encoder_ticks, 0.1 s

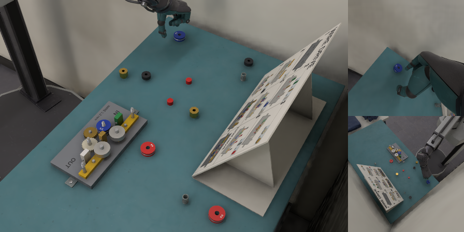R joints -23 83 91 36 -73 -78, 547 335 83, 0 -1 -100, -7 100 -1, 28, tips 15 15 122, 16 81 123, 6 36 87, -8 31 78, -18 32 70. Torso joints 703. Base. Camera 1211 -422 890, -41 48 -77, 75 66 1
1781,2995,91,2454,1216,1158,28,15,15,122,16,81,123,6,36,87,-8,31,78,-18,32,70,703,0,0,2048

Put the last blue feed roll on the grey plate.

1733,2982,100,2457,1258,1188,28,15,15,122,15,81,123,6,37,86,-8,31,78,-18,33,71,703,0,0,2048
